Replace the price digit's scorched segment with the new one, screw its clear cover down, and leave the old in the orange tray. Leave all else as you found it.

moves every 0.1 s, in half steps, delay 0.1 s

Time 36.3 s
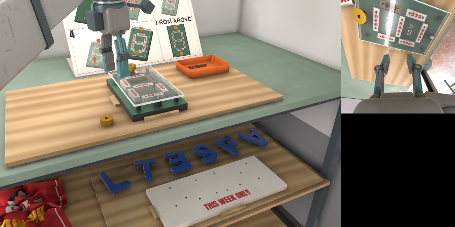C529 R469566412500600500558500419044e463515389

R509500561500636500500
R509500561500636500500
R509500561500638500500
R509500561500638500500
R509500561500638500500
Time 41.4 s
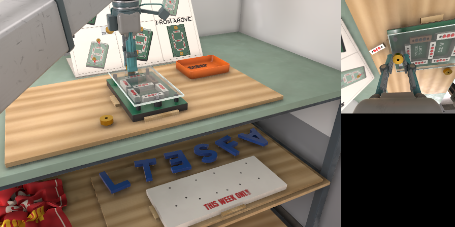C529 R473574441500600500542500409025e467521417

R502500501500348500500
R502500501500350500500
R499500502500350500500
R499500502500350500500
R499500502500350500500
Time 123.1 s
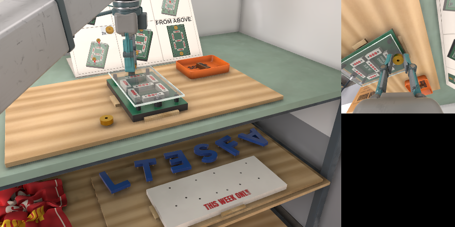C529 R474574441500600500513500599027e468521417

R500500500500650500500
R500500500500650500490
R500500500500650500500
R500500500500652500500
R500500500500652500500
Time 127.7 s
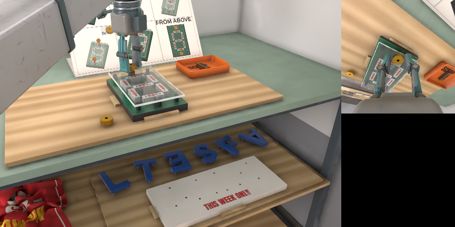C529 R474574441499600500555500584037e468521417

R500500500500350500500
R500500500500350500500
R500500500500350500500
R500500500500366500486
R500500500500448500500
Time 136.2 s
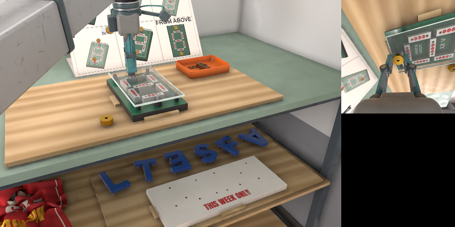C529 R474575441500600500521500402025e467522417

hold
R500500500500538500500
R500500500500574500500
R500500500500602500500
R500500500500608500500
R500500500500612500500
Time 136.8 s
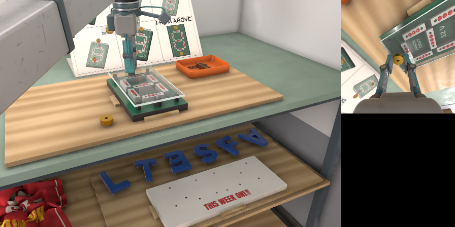C529 R474575441500600500487500401025e467522417

R500500500500486500500
hold
hold
hold
hold
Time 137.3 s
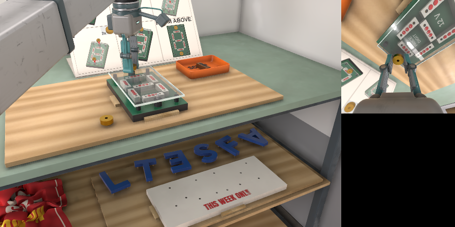C529 R474575441500600500475500403026e468522417

R500500500500536500500
R500500500500574500500
R500498500500596500500
R500498500500598500500
R500498500500584500500
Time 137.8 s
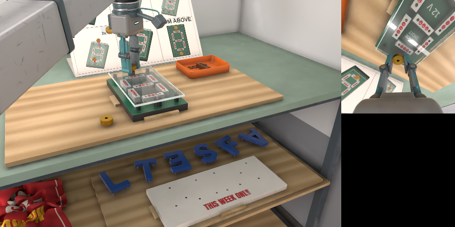C529 R474575441500600500447500415027e467522417

R500498500500566500500
R500500500500542500500
R500500500500520500516
hold
hold
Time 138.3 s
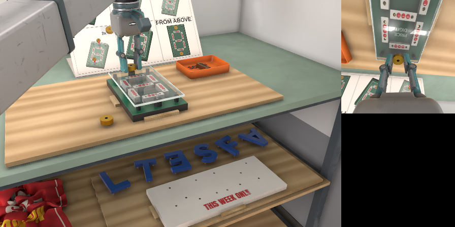C529 R474575441500600500416500446026e468522417

hold
hold
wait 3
R500490500
R499480497500498500500
R498462490500486500500
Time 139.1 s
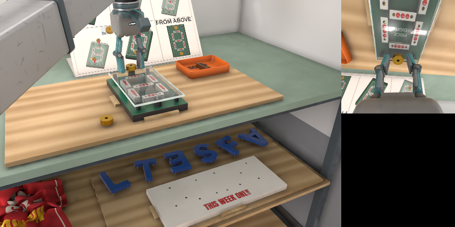C529 R474575441500600500415500447043e468522417

R499450479500466500500
R495452458500430500500
R494464438500398500500
R493482426500376500500
R492494421500366500500
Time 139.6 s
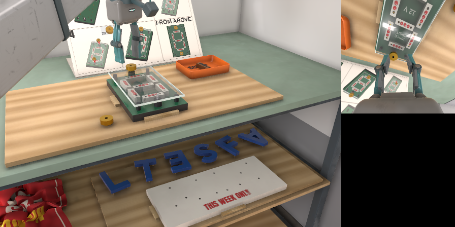C529 R473566435500600500439500421043e467514411

R492498419500362500500
R492500419500362500500
R492500419500362500500
R492500419498362499500
R492500419498362499500
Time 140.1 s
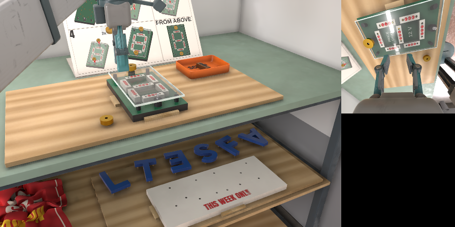C529 R471565418500600501535501406043e465514394

R490500418498362499500
R492500419500362500500
R492502419500362500500
R491506421500364500500
R491514425498370499500
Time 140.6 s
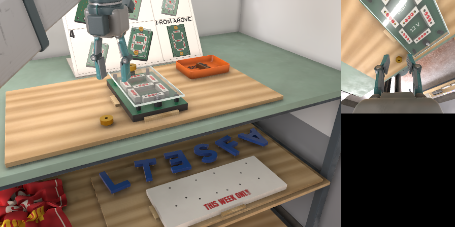C529 R469565400500600501598500482043e462514376

R495534440498398499500
R497554459500430500500
R499554479500464500500
R499542493
R499524497
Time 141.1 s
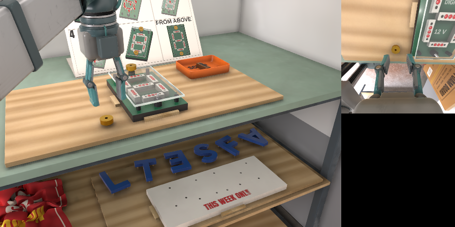C529 R468573388500600501587500549043e461521364

R500510500
R500502500500500500500
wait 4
R493502501500498500500
R488508503
R487526505
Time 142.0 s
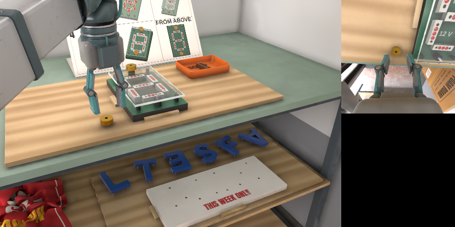C529 R468576388500600500586500550043e461524364

R492544503500498500500
R496546500
R498536499
hold
R500508500
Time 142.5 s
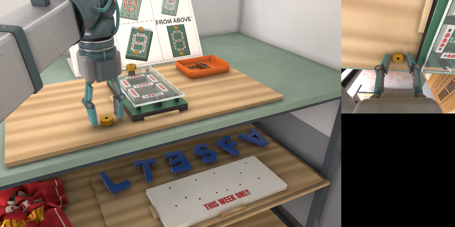C529 R466583388500600500586500552043e459530364

hold
R500500500500500500477
hold
hold
hold
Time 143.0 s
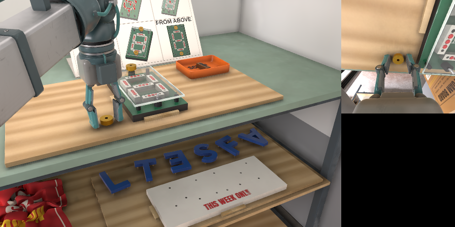C529 R466584388500600500585500552036e459531364

hold
hold
hold
hold
R500490500500500500490
R500474500
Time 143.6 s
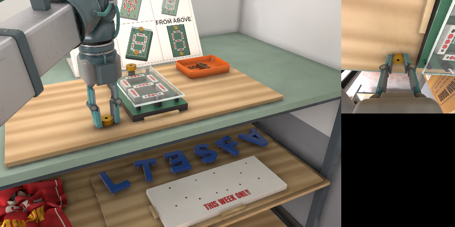C529 R466584388500600500585500552026e459531364

R502442501500496500500
R505418503500486500500
R524414511500452500500
R542430519500414500500
R557454524498382499500
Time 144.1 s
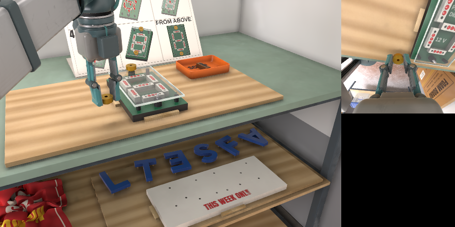C529 R468570389500600501576500565026e460520365

R564474528498366499500
R566488529500358500500
R566496529500356500500
R565500530500356500500
R564500528501358498500
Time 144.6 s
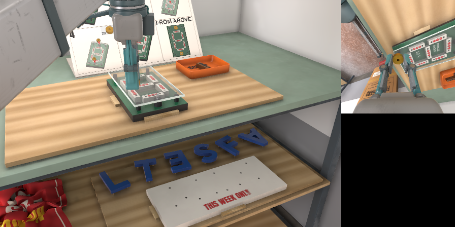C529 R482566395500600500486500599026e472515372

R559510525501374498500
R548518520500396500500
R531526514500434500500
R515528507
R504520502
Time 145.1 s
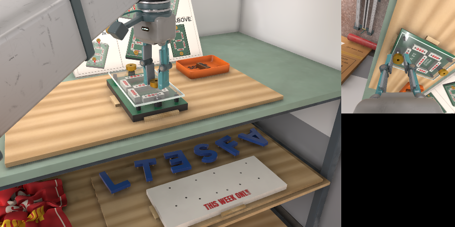C529 R492568400500600500422500562026e482517378

hold
hold
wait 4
R500502500
R500506500
R500508500
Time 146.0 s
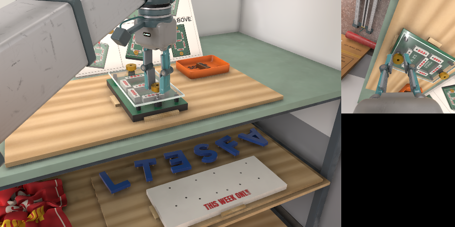C529 R492571400500600500419500559026e483519378

R499510502
R499510502
R500512500
R500510500
hold
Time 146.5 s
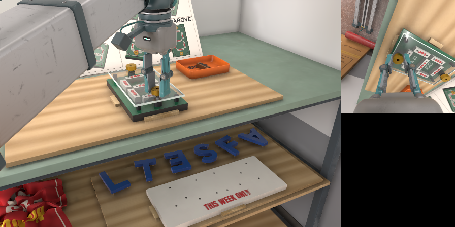C529 R492573400500600500419500559026e483521378

hold
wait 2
R500502500500548500500
R500502500500598500500
R500502500500636500500
R500502500500646500500
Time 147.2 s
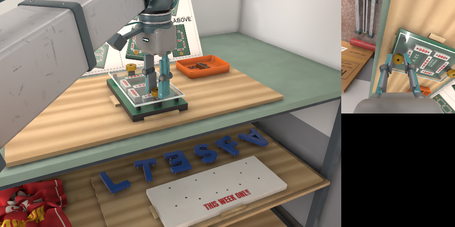C529 R492573400500600500435500576026e483521378

R500502500500650500500
R500502500500650500500
R500502500500650500500
R500502500500650500500
R500502500500650500500
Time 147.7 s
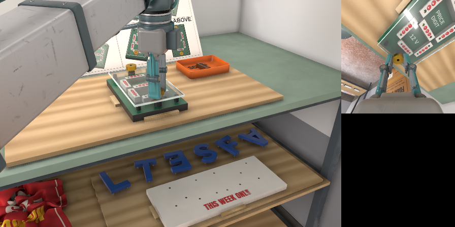C529 R492574400500600500539500592026e483521378

R500502500500650500500
R500502500500650500500
R499502502500652500500
R499502502500652500500
R500502500500650500500
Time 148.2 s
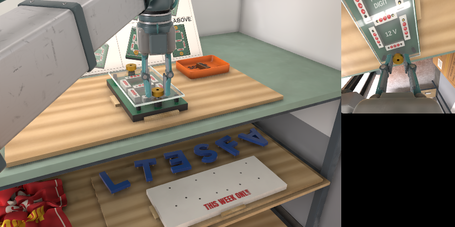C529 R492574400500600500600500505026e483521377

R500502500500650500500
R500502500500650500500
R500502500500650500500
R500502500500650500500
R500502500500650500500
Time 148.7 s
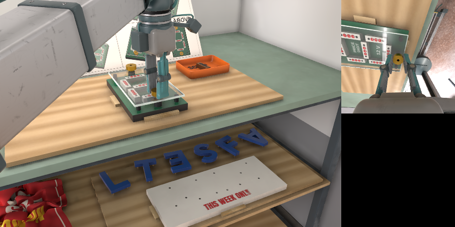C529 R492574400500600500548500412025e483521378

R498502499500652500500
R500502500502652501500
R500502500500650500500
R499502502500650500500
R499502502500650500500
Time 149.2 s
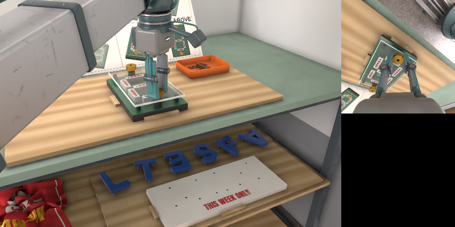C529 R492574400500600500442500419025e483521377

R499502502500650500500
R499502502500642500500
R499502502500602500500
hold
hold
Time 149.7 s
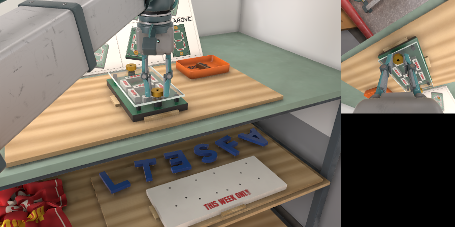C529 R492574400500600500400500509025e483521378

hold
hold
hold
R500500500500500500500
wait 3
R499500502500450500512
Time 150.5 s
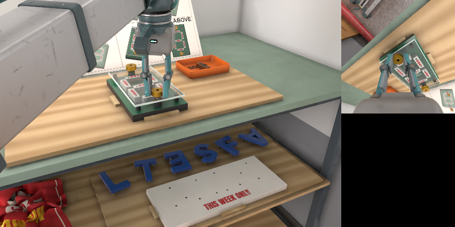C529 R492574400500600500402500517025e483521377

R499502502500400500500
R499502502500364500500
R500500500500354500500
R501500498500350500500
R500500500500350500500
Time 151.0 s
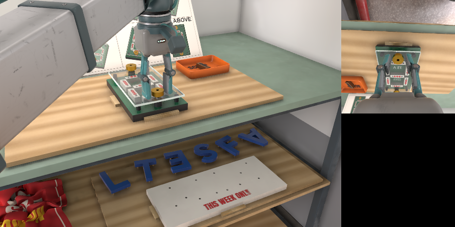C529 R492574400500600500418500442037e482522378

R500500500500350500500
R500500500500350500500
R500500500500350500500
R500500500500348500500
R500500500500348500500
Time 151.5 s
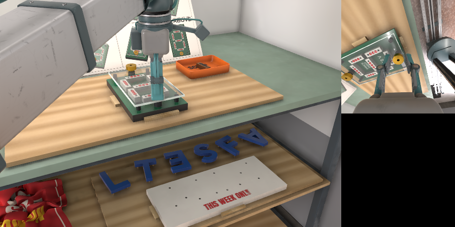C529 R492574400500600500516500401037e482522377

R500500500500350500500
R500500500500350500500
R500500500500350500500
R500500500500350500500
R500500500500350500500
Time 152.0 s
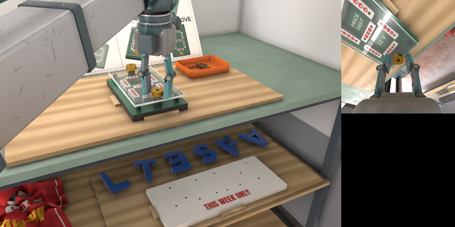C529 R492574400500600500596500472037e483522377

R500500500500350500500
R500500500500350500500
R500500500501350498500
R500500500501350498500
R500500500501350498500
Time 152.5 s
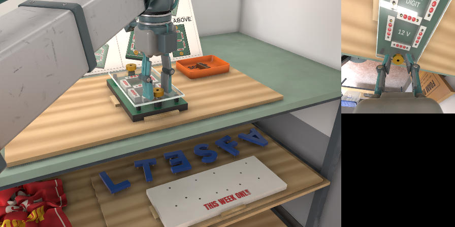C529 R492574400500600500567500574037e483522377

R500500500500350500500
R500500500500350500500
R500500500500348500500
R500500500500348500500
R500500500500366500482
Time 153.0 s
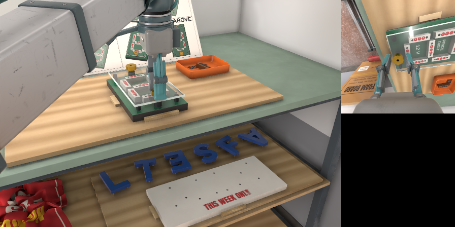C529 R492574400500600500473500596037e483522377

R500500500500450500500
R500500500500544500500
R500500500500614500500
R500500500500642500500
R500500500500648500500
